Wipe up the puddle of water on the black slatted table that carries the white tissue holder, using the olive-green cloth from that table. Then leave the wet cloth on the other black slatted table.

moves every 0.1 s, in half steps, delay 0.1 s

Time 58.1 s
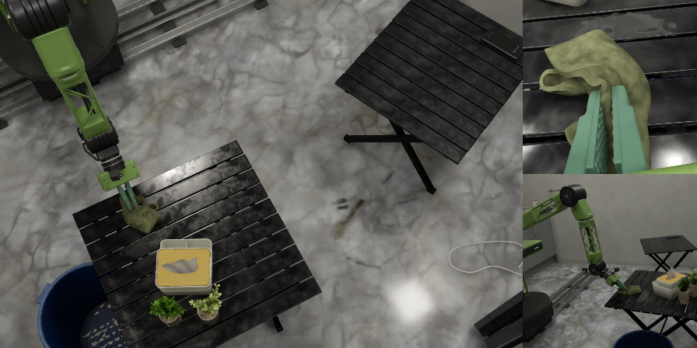C565 R396935422535558427416486448007e363786491

R505500465
R542502494500498502500
R564500523500494500500
R574500535500492500500
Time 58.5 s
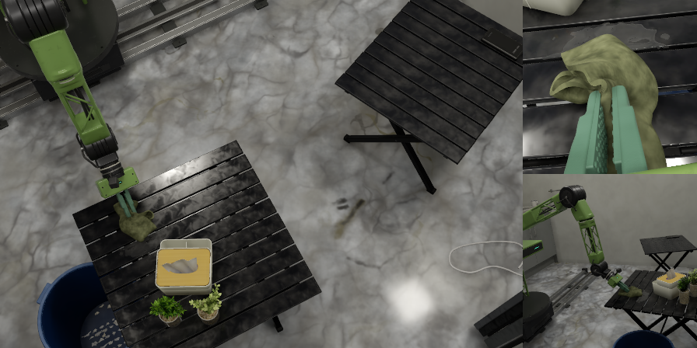C565 R403935420536558427417486447007e367787492

R574502537500490500500
R574502535500490500500
R574500535500490500500
R576500537502488500500
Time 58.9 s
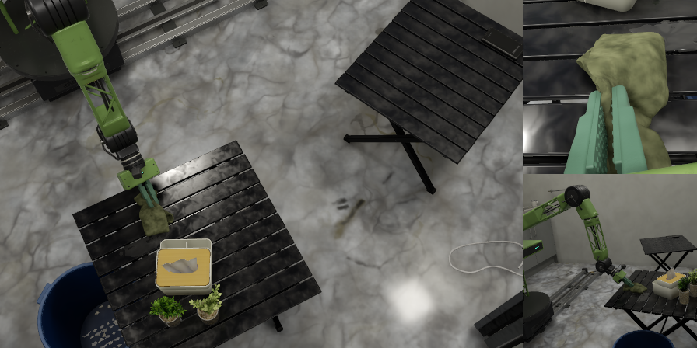C565 R420936428541558430421485441007e378787498

R572500536502488500500
R563500531500490500500
R550500523500492500500
R528502512
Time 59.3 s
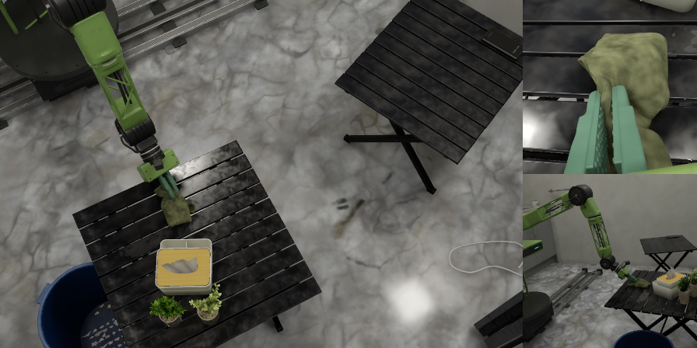C565 R434936435546559433425485435007e386787504

hold
R500500502
hold
hold
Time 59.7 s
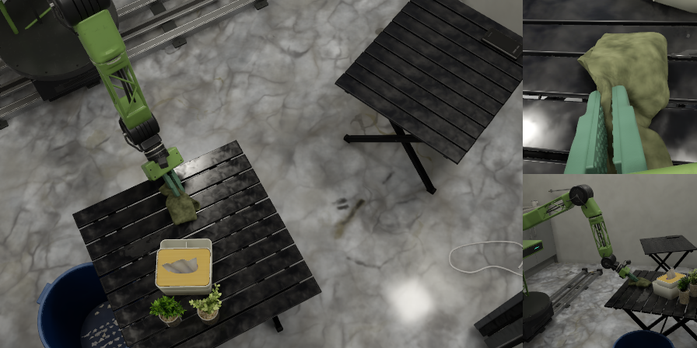C565 R435935435546559434425485435007e387787504

hold
R503500477
R503500453500502500500
R504502435500504500500
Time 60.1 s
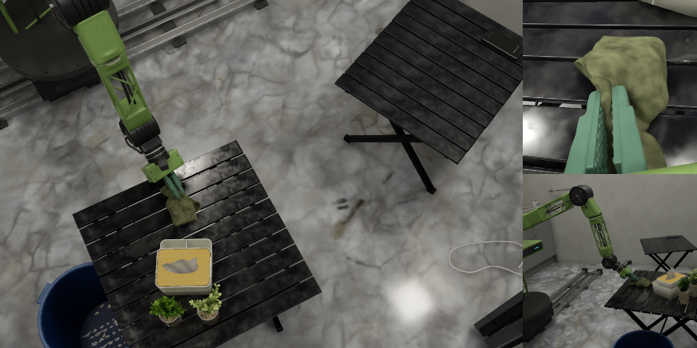C565 R435936430546559433425485436007e386788503

R504500422500504500500
R496500420500504500500
R483500426500506500500
R458500438500508498500
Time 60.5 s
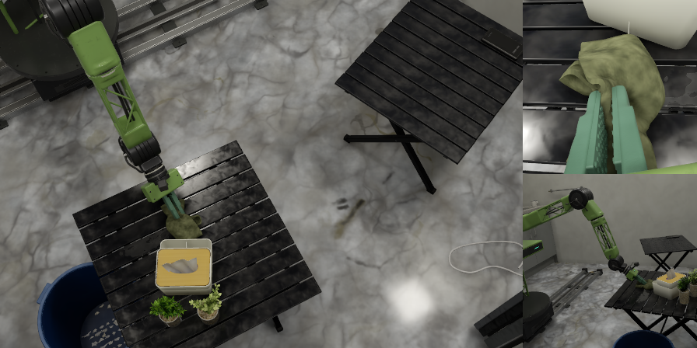C565 R434936413543559432422486439007e381793498

R436498451500508498500
R427498459500508500500
R427500461500510500500
R425502461498510500500
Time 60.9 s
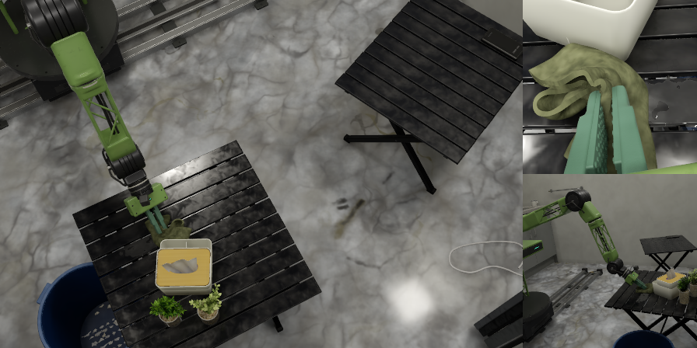C565 R419935403539559429418486444007e371794492

R425502461500510500500
R425500461500510500500
R425500461500510502500
R423502459500512502500
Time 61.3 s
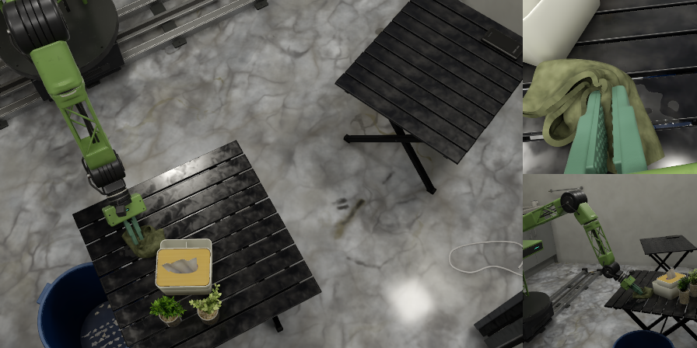C565 R402935394534559426415486449007e361794487

R426500463500510500500
R430500478500508500500
R443500497500508500500
R495500519500502500500
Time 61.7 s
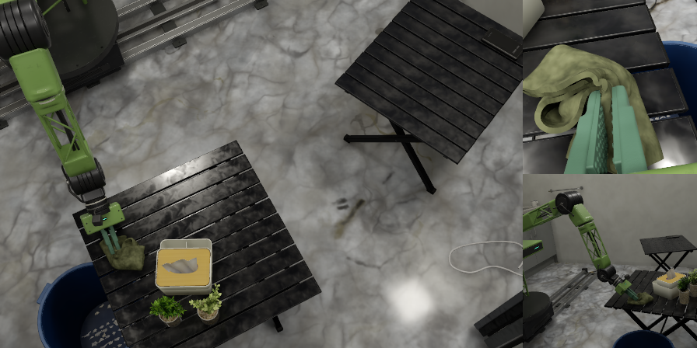C565 R387935390529559424412486455007e352793483

R546502537500496500500
R571500542500492500500
R575500541500490500500
R575502539500490500500
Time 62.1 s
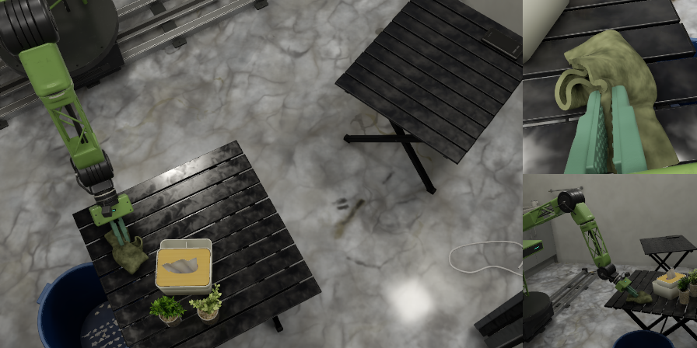C565 R400935398533559426415486450007e360792487

R575502539500492500500
R575500539500492500500
R576500537500490500500
R576500537500490500500
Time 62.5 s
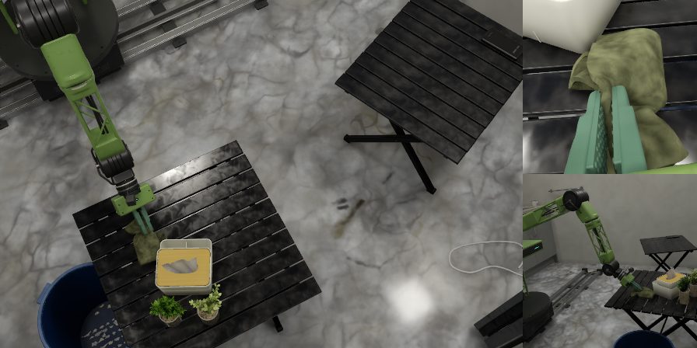C565 R417935407538558428418485445007e371792493

R571500540500490500500
R556500546500492500500
R534502547502494500500
R487500520502498500500
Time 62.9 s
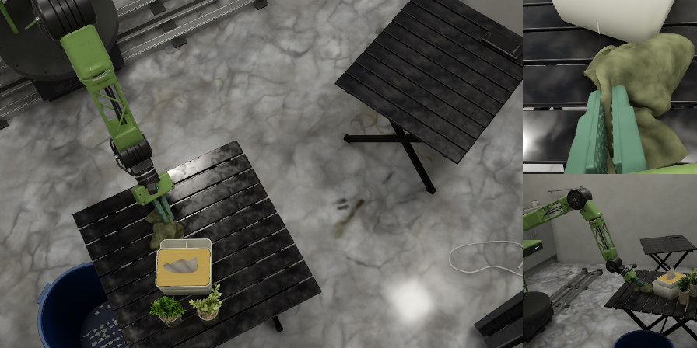C565 R429935417541559430421485440007e380791498

R443500486500504500500
R424502467500508500500
R424502463500510500500
R425500461500510500500
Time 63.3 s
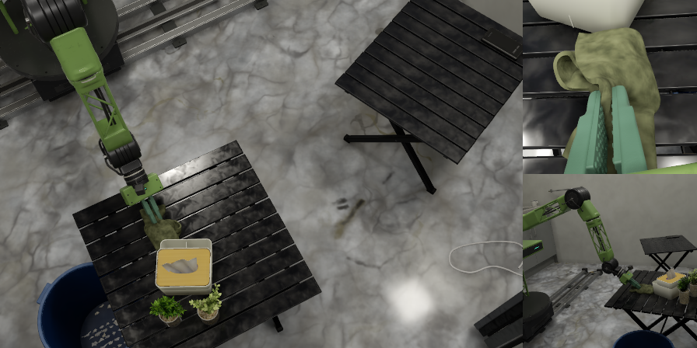C565 R415936411538559428418485445007e371790493

R425500461500510500500
R423500461500510500500
R423500461500510500500
R425500461500510500500
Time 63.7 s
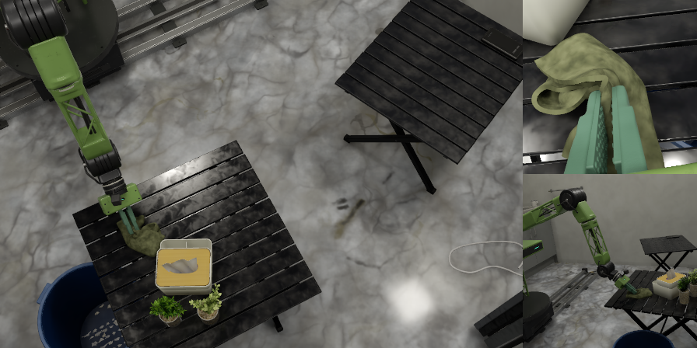C565 R398935403533559426414486451007e360790488

R428500466500510500500
R437500485500508500500
R457500509
R506500527500500500500
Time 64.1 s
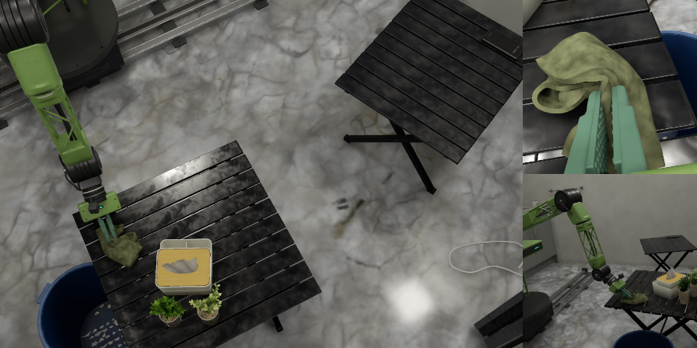C565 R384935399529559424412486455007e352790485

R552500537500494500500
R573502539500492500500
R575500539500492500500
R577500539500490500500
